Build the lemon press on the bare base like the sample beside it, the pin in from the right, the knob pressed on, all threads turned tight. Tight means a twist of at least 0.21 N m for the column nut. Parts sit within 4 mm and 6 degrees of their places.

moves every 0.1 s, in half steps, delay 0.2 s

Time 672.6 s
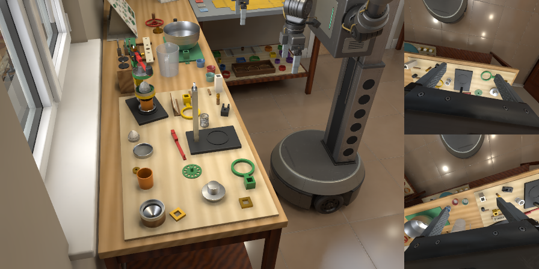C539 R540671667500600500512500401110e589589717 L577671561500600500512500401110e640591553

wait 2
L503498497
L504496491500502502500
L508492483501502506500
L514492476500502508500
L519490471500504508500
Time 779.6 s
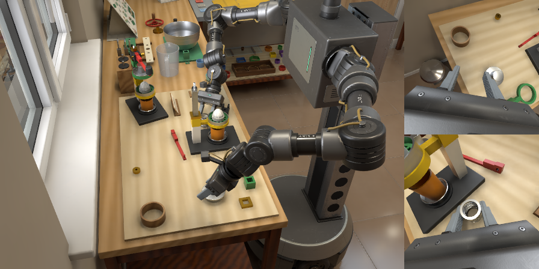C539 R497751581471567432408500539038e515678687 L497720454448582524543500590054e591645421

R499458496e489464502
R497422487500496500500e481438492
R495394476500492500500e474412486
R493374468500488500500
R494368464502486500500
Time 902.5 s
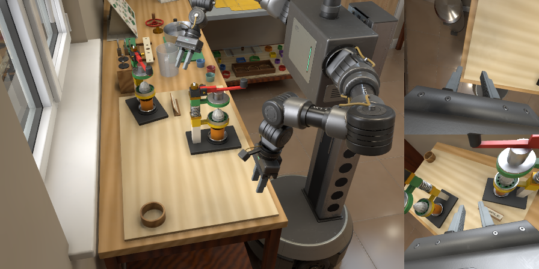C539 R473700611463577449424506564031e524638703 L539721459483598497484500599042e593635422

R495502513506506499500
R500500502
hold
hold
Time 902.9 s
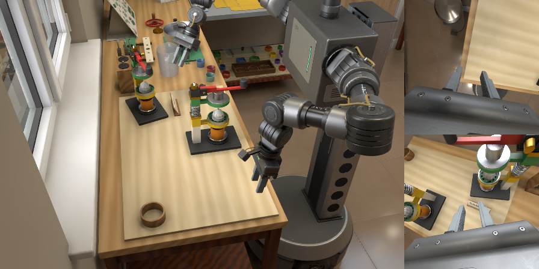C539 R470700617459582460430500571031e523633700 L539721459483598497484500599042e593635422

hold
hold
hold
hold
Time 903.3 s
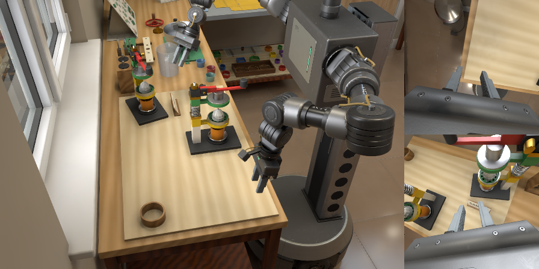C539 R470700617459582460430500571031e523633700 L539721459483598497484500599042e593635422

hold
hold
hold
hold
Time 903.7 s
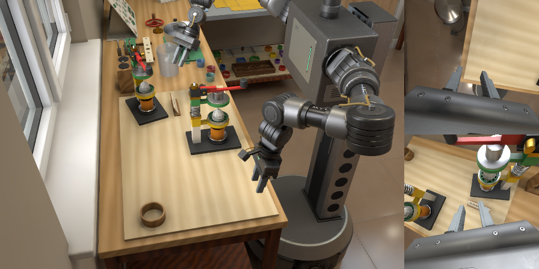C539 R470700617459582460430500571031e523633700 L539721459483598497484500599042e593635422

hold
hold
hold
hold
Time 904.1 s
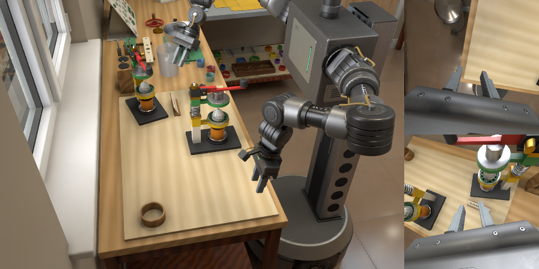C539 R470700617459582460430500571031e523633700 L539721459483598497484500599042e593635422

done
